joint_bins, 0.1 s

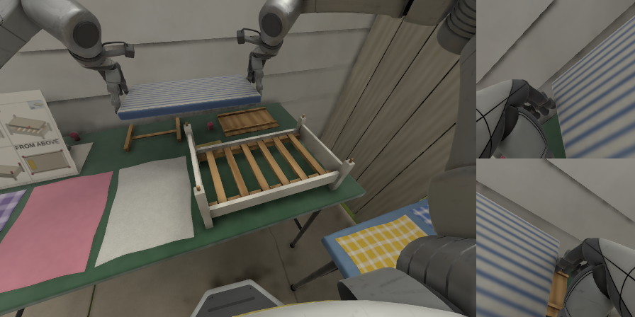R joints 110 63 -97 86 -91 62 -126, 708 -197 255, 0 3 -100, 100 -9 0, 99, tips 9 -6 133, 24 105 136, 7 113 135, -11 113 132. L joints 78 56 -40 91 -125 101 -135, 692 234 257, 0 14 -99, -99 -16 -2, 102, tips 9 5 133, 25 -114 134, 6 -113 135, -11 -113 131. Torso joints 568. Base. Head -12 46. Camera 135 -16 508, 68 -14 -72, -21 -98 0

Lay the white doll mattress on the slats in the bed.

128 128 128 128 128 128 128 243 128 128 128 128 128 128 128 128 128 128 128 128 128 128 128 128 128 128 128 255 128 128 128 128 128 128 128 128 128 128 128 128 128 126 127 128 128 128
